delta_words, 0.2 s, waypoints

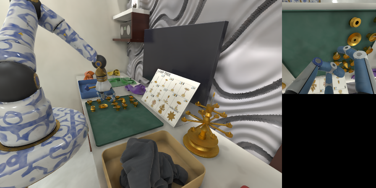R -206 359 717, 4 99 15, 6 -16 99, 48, tips 0 28 103, 30 17 147, -29 17 147. Base. Camera 1255, 1 39 92, 100 -4 0

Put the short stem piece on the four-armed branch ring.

R left 52 down 17 away 30 tipnear 4 tipleft 1 close 1t500500499i500499500m500500500
